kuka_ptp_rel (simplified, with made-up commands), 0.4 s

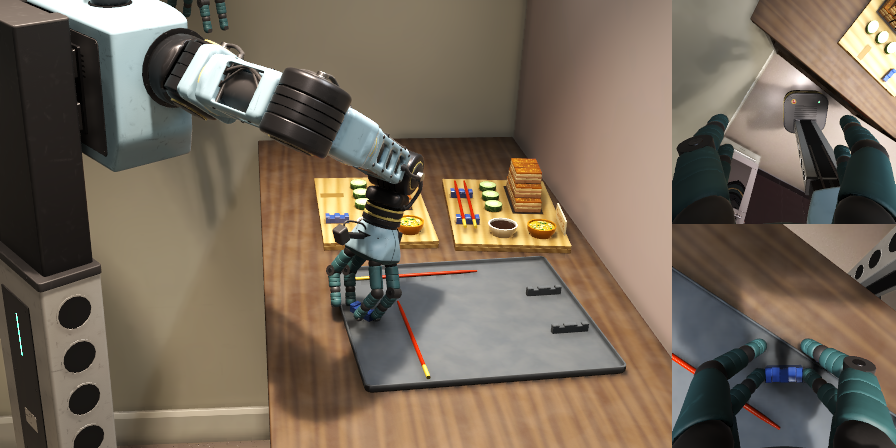R joints 51 105 -84 127 86 -77 -70, 208 -425 31, -34 -1 -94, -4 100 0, 34, tips 19 -25 131, 19 25 131, -19 28 131, -19 -29 131. L joints 148 59 -117 121 -54 97 -33, 349 218 336, 0 0 -100, 0 -100 0, 112, tips 19 66 131, 19 -66 131, -19 -66 131, -19 66 131. Torso joints 733. Base. Camera -676 -1403 789, 59 69 -43, 76 -65 2

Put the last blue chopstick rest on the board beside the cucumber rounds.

R: PTP_REL {A1 2.76, A2 -3.61, A3 6.70, A4 4.05, A5 2.66, A6 -8.90, A7 3.35}
R: GRIP(35.3)
R: SET_middle({middle_x 0.0, middle_y -2.4, middle_z 0.2})
R: SET_ring({ring_x 0.0, ring_y 2.9, ring_z 0.3})
L: PTP_REL {A1 -0.07, A2 -0.08, A3 -0.03, A4 -0.12, A5 -0.03, A6 -0.03, A7 -0.07}
